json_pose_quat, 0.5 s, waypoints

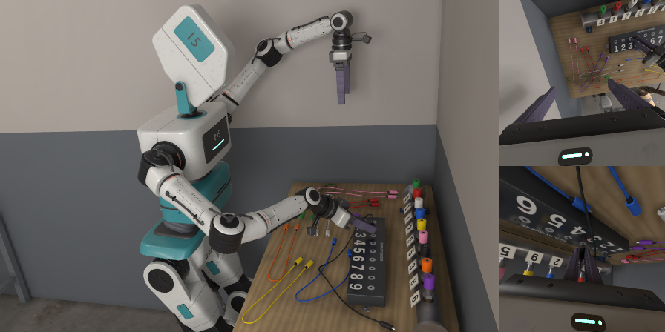R 631 0 870, 65 46 -60, -57 82 0, 13. L 517 323 1216, 0 0 -100, 0 -100 0, 128. Base. Camera 746 -1303 1659, -33 86 -39, 94 31 -11
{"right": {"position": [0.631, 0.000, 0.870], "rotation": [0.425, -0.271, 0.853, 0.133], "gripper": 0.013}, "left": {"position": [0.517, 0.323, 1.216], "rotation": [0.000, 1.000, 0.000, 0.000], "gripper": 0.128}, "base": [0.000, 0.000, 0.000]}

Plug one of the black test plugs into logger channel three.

{"right": {"position": [0.630, 0.000, 0.854], "gripper": 0.000}}
